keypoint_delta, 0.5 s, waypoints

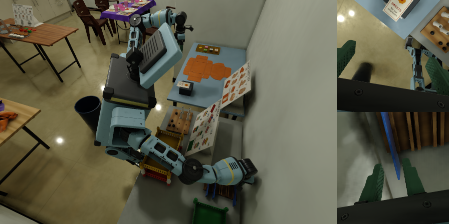R 412 984 302, 9 100 -3, -94 10 31, 30. L 85 587 1159, 0 100 0, 13 0 -99, 110. Base. Camera 1070, 0 75 66, 100 0 0

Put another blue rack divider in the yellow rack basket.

R498543499501500501501500501 L500500500 B500500500
